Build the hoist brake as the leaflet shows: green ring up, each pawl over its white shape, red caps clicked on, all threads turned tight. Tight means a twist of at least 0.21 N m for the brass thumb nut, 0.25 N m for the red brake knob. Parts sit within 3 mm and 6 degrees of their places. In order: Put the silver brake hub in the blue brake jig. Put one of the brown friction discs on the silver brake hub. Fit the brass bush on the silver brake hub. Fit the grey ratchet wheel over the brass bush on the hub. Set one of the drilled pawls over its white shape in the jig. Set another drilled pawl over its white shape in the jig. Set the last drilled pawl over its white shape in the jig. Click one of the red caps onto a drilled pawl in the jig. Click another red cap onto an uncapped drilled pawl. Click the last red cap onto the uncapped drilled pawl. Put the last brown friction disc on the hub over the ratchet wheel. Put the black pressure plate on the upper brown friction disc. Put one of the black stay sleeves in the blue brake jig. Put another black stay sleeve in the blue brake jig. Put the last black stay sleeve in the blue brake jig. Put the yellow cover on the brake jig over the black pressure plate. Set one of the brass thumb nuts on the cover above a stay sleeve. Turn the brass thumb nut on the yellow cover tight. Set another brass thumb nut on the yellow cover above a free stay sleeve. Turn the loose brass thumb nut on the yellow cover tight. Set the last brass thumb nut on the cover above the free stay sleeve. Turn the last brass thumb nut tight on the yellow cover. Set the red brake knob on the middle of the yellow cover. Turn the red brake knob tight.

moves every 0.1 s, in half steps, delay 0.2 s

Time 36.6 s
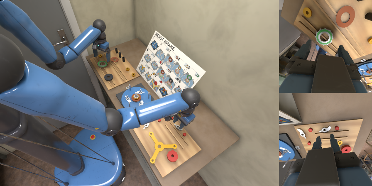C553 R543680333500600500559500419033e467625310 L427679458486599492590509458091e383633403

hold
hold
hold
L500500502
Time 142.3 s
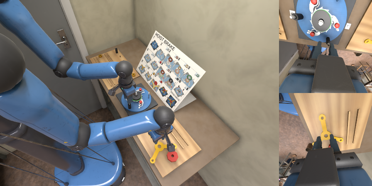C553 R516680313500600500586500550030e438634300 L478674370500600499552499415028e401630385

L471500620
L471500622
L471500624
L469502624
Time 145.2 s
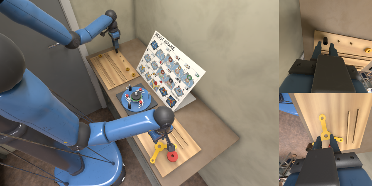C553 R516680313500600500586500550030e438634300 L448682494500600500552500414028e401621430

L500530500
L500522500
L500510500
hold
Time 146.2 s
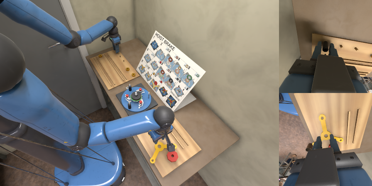C553 R516680313500600500586500550030e438634300 L448690494500600500552500414028e401620430

hold
hold
L500500498500500500493
L500500498500500500504
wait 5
L500478500
L502454500
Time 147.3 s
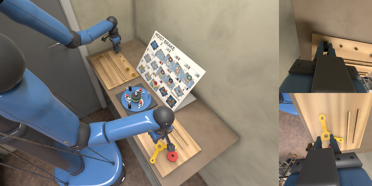C553 R516680313500600500586500550030e438634300 L448690494500600500552500414017e401620430

L504422494
L507404484
L518424463
L531458440
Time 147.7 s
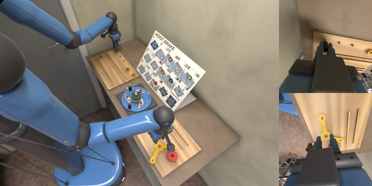C553 R516680313500600500586500550030e438634300 L448681494500600500552500414017e401621429

L543482417
L552494401
L556498393
L558500390
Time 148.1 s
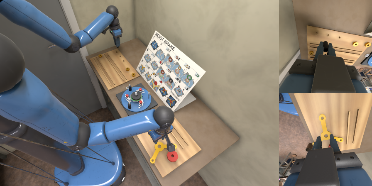C553 R516680313500600500586500550030e438634300 L454669481500600500552500414017e402624423

L556500389
L556500391
L558500390
L558500390
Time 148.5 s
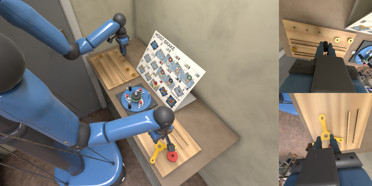C553 R516680313500600500586500550030e438634300 L467669457500600500552500414017e403626412

L558500390
L558498390
L558498392
L558500392
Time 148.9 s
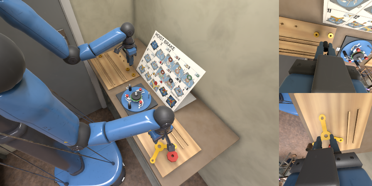C553 R516680313500600500586500550030e438634300 L480670433500600500552501414017e407627404

L558498390
L556498391
L554498397
L551500403
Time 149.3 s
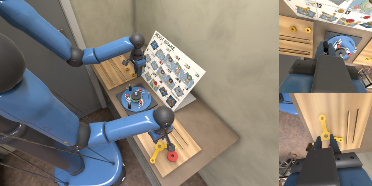C553 R516680313500600500586500550030e438634300 L493669409500600500552501414017e415624397

L543500419
L533500440
L520504463
L509508481
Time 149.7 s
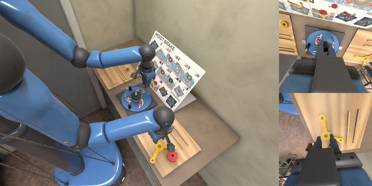C553 R516680313500600500586500550030e438634300 L504670387500600500552501414017e425618390

L504506494
hold
hold
hold
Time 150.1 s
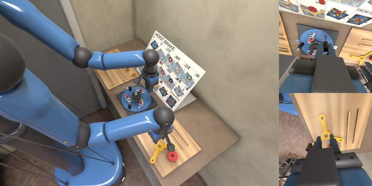C553 R516680313500600500586500550030e438634300 L507671382500600500552500414017e427616387

hold
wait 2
L500506502
L500514502498500500500
L500516500
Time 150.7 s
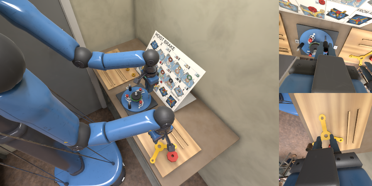C553 R516680313500600500586500550030e438634300 L507671382500600500552500414017e427616387

L500518500
L500530500
L498544500
L498548500
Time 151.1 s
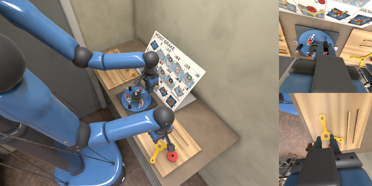C553 R516680313500600500586500550030e438634300 L507675382500600499552499414017e427616388

L500546500
L500534500
L500520500
L500508500
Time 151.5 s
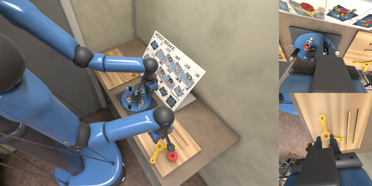C553 R516680313500600500586500550030e438634300 L507685382500600499552499414017e428616388

hold
hold
R493514510 L500500500500500500510
R487530519 L500500500500500500507
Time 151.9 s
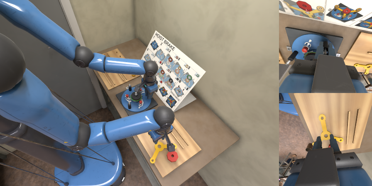C553 R516680313500600500586500550030e438634300 L507688382500600499552499414017e428615388

R485546521500498500500
R487556519
R493548512
R498532504
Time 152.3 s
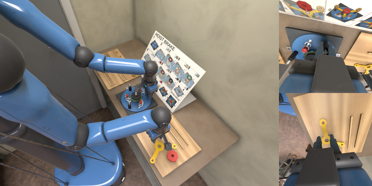C553 R514686317500600500586500551030e436634300 L507688382500600499552499414017e428615388

R500516500
hold
hold
hold
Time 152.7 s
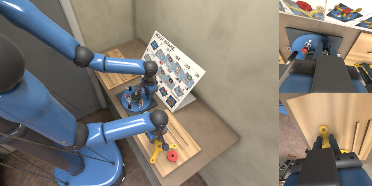C553 R513694318500600500586500551030e435634300 L507688382500600499552499414024e428615388

R500500500500500500479
hold
hold
hold
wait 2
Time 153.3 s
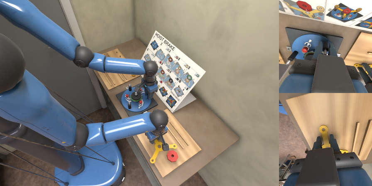C553 R513695318500600500586500551025e435634300 L507688382500600499552499414024e428615388

hold
hold
R498480500 L500480500500500500514
R498458502 L498456502
R498428504 L492438508
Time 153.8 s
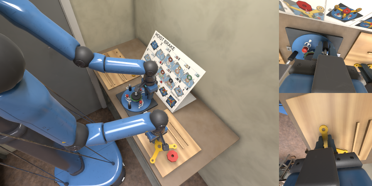C553 R513694318500600500586500551018e435634300 L507688382500600499552499414024e428615388

R495406512 L483432517
R486420533 L464454536
R477448553 L447484557
R468474578 L432498576500498500500
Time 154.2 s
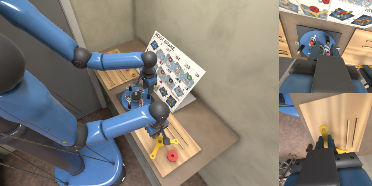C553 R512678320500600501586500551018e436634300 L505674385501600499551499414038e425618389

R461490594 L423500589
R458496603 L417502593
R456498607 L417502591502498502500
R454500607 L417500589
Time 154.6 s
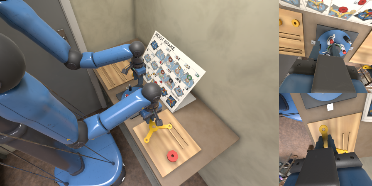C553 R505673338500600500586500551018e436634302 L489673402501600499552499415038e412625394

R456500607 L419500591500498502500
R456498609 L419502591500496500500
R456498609500498500500 L419502591
R458498603 L417500593502498502500
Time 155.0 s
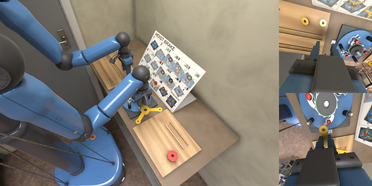C553 R495673362500600500586500551018e438633307 L471673422501600499554499416038e398630398

R461498594 L417500593502498502500
R468500578 L419500593
R477500557 L419502591500498502500
R486504535 L419500591502496502500
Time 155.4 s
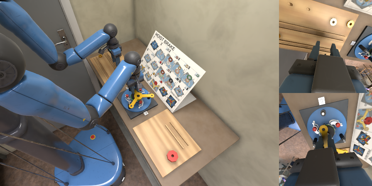C553 R486673384500600500586500552018e442631318 L453673443501600499555499417038e388633400

R493506518 L419500591
R498504506 L419500593
L421500591500498500500
L427502584
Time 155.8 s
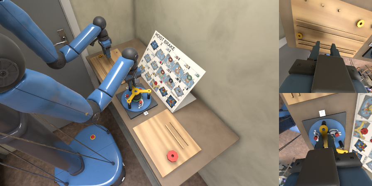C553 R483675391500600500586500552018e443630323 L435674462500600499557499418038e384633403

L436508574502498502500
L455530553
L474554532
L489552515
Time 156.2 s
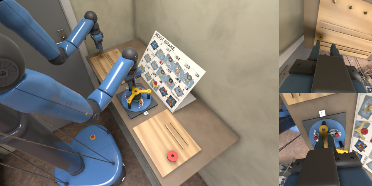C553 R483675391500600500586500552018e443630323 L419675479501600499558499418038e383632410

L496534504
L498518500
R498498500 L500506500
hold
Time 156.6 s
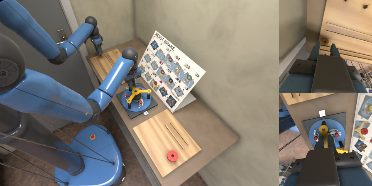C553 R483675391500600500586500552018e443630323 L417685482500600500558500418038e382632411

hold
R500504500
R500512500
R500514500
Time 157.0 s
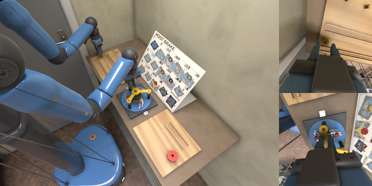C553 R483675391500600500586500552018e443630323 L417685482500600500558500418038e382632411

R500514500
R498516498
R498520500
R500514500
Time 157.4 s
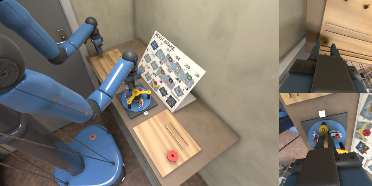C553 R483679391500600500586500552018e443630323 L417685482500600500558500418038e382632411

R500510500
R500508500
hold
hold
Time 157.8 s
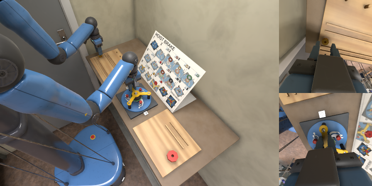C553 R483681391500600500586500552018e442630322 L417685482500600500558500418038e382632411

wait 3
R500506500
R500504502
hold
R502504500
R502504498
R500504498
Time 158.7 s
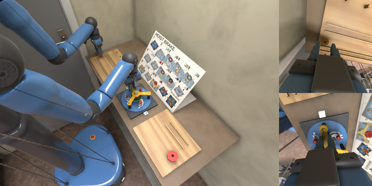C553 R483681391500600500586500552018e442630322 L417685482500600500558500418038e382632411

R498500500
R500498502500500498500
R500502502502500498500
R500504500
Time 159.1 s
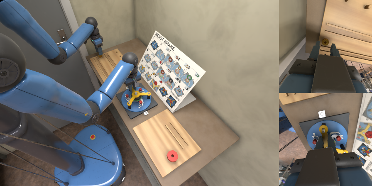C553 R483682391500600500586500552018e442630322 L417685482500600500558500418038e382632411

R500506500502500498500
R500508500
hold
R500508500500500498500
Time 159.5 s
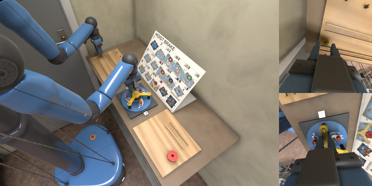C553 R483682391501600501586499552018e442630322 L417685482500600500558500418038e382632411

hold
R502506498
hold
hold
R500498500500500500500
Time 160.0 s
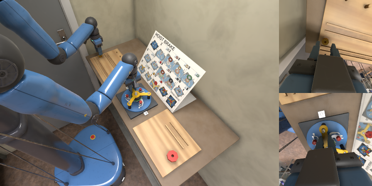C553 R483682391501600501586499552018e442630322 L417685482500600500558500418038e382632410

hold
hold
hold
hold
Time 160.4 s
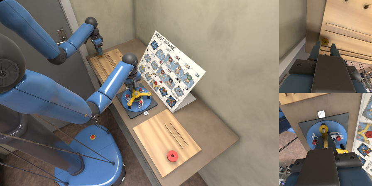C553 R483682391501600501586499552018e442630321 L417685482500600500558500418038e382632411

R500500500500500500510 L500512500500504500500
R500500500500500500509 L500524500500508500500
L500530500
L500532500500502500500
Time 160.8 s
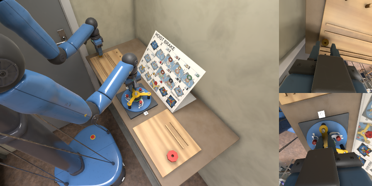C553 R483682391501600501586499552018e442630321 L417687482500600500556500417038e382632411

R500500500 L500526500
L500518500
hold
L498502498
